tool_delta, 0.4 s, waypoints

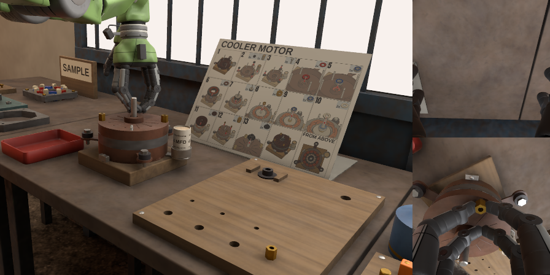R -143 206 856, 9 98 -15, 88 0 48, 8, tips 18 -12 146, 18 11 147, -18 6 145, -18 -5 145. L -205 182 1109, 0 100 0, -79 0 62, 126, tips 19 86 139, 18 -86 139, -18 -86 139, -18 86 139. Base. Camera 307, 2 30 95, 100 -6 0

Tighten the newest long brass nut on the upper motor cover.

R507486497519500604492t500513494i500480490m500483491r500517491 L500500501499500500500t500501500i500499500m500501500r500500500 B500500500
